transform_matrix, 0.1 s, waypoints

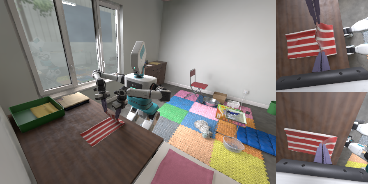R 464 -75 875, 7 24 -97, -100 0 -7, 3. L 463 78 876, 7 -24 -97, -100 0 -7, 3. Base. Camera 1005 696 1478, -73 -55 -41, -61 79 3
right matrix: 0.014 -0.998 0.066 0.464 -0.970 0.002 0.243 -0.075 -0.243 -0.068 -0.968 0.875; gripper: 0.003
left matrix: -0.018 -0.997 0.070 0.463 -0.970 0.001 -0.243 0.078 0.242 -0.072 -0.968 0.876; gripper: 0.003
base: 0.000 0.000 0.000

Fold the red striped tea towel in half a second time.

right matrix: 0.016 -0.997 0.078 0.463 -0.970 0.003 0.242 -0.076 -0.241 -0.079 -0.967 0.876; gripper: 0.004
left matrix: -0.021 -0.997 0.081 0.463 -0.970 0.001 -0.242 0.078 0.241 -0.083 -0.967 0.876; gripper: 0.004
base: 0.093 0.000 -0.001
